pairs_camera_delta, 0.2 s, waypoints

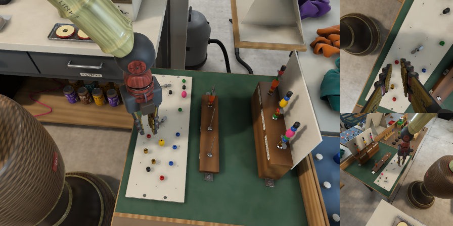R -67 41 709, 1 58 82, 91 -34 23, 22. Camera 665, -1 -57 -82

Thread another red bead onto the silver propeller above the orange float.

position x=+0 y=+21 z=+30
